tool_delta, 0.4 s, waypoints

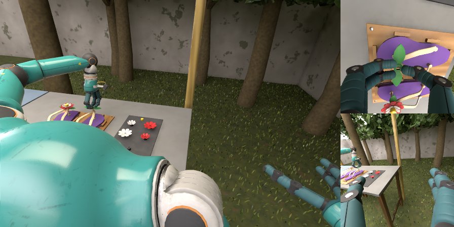R 301 295 289, -20 7 98, 98 8 19, 126, tips 0 -75 146, 12 74 147, -12 74 147. L -369 471 828, -2 99 -17, -11 -17 -98, 8, tips 0 16 130, 12 -9 130, -12 -9 131. Base. Camera 551, 3 50 86, 100 -6 0

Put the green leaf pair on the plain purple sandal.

L500499509500500500492t500497498i500502499m500503498 B500500500
